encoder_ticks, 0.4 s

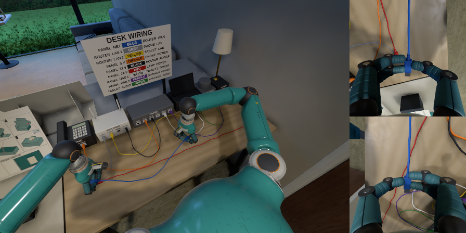R joints 118 66 -65 123 104 -96 65, 414 -121 96, -1 0 -100, 94 35 -1, 8, tips 0 -14 129, 12 10 130, -12 12 131. L joints 113 101 -67 124 108 -92 28, 417 316 110, 1 0 -100, -92 39 -1, 9, tips 0 14 129, 12 -12 131, -12 -12 130. Torso joints 339. Base. Camera 35 150 754, 61 -33 -72, -49 -87 -1
3387,2795,1309,3443,3234,959,2785,8,0,-14,129,12,10,130,-12,12,131,3333,3199,1282,3454,3280,998,2364,9,0,14,129,12,-12,131,-12,-12,130,339,0,0,2048

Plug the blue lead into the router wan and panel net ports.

3429,2777,1350,3346,3276,887,2565,0,0,0,120,12,0,124,-12,-2,123,3403,3048,1331,3375,3312,900,2294,0,0,1,120,12,1,123,-12,-2,124,339,0,0,2048
